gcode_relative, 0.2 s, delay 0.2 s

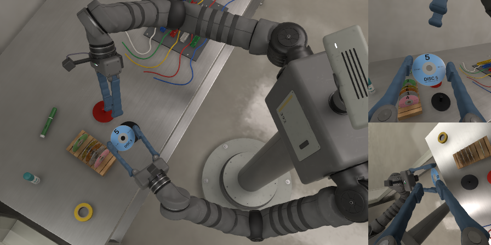R 590 -211 351, 13 62 -78, 34 -76 -55, 30. L 588 -149 246, 34 -94 -5, -93 -33 -18, 78. Camera 560 186 1299, -15 -29 -94, -94 33 4

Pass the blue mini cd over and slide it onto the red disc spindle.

T1 G91 G1 X-0.2 Y-1.2 Z1.2 A-1.2 B-0.5 C-0.8 S30.0
T2 G91 G1 X5.2 Y-20.8 Z-29.5 A5.3 B4.8 C3.9 S68.0
